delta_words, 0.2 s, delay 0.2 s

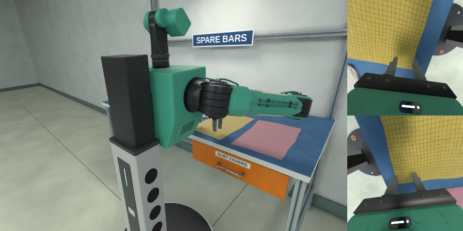R 234 483 1017, 0 100 0, 73 0 69, 42. L 126 485 1131, -1 100 -1, -72 -1 -69, 42. Base. Camera 1332, -2 36 93, 100 5 0

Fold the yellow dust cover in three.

R left 10 down 23 away 1 tipaway 0 L right 2 down 20 near 9 tipaway 0 B500500500
